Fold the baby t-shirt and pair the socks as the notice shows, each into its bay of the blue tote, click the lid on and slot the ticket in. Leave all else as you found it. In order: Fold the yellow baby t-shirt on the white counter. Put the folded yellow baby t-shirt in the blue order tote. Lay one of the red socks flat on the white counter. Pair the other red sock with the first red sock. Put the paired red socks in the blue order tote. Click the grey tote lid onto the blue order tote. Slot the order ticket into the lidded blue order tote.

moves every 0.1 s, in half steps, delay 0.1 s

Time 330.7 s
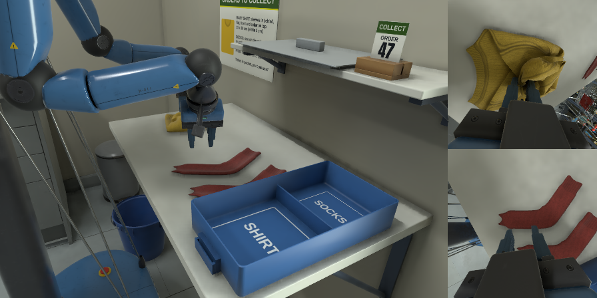C526 R487582431494590542599500516037e413534390 L463601531508586450513450415020e400530509

L497490506
L497484512500500500503
L496480515
L496476515
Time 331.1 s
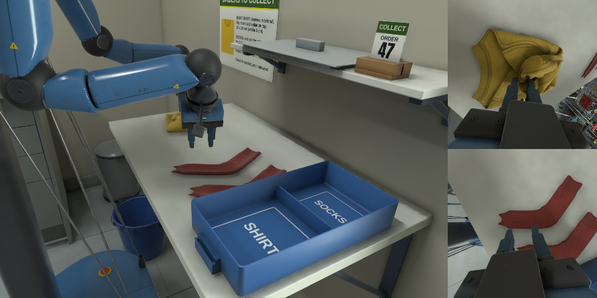C526 R487582431494590542599500516037e413534390 L463598533508586450513450414020e400530510

L498474514500500500504
L499474512
L501474510500500502504
L502476504504500502500
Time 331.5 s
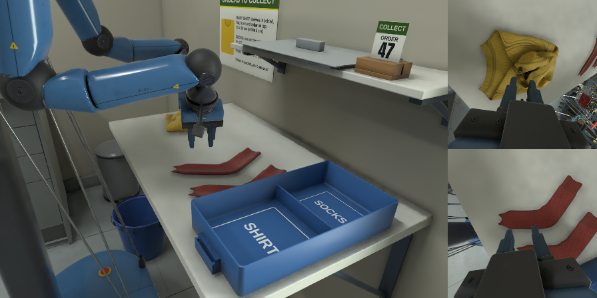C526 R487582431494590542599500516037e413534390 L462593536508587450513450414028e400529511

L504476502510500501504
L502478500512500503500
L504476498514500502504
L504476498514498502500
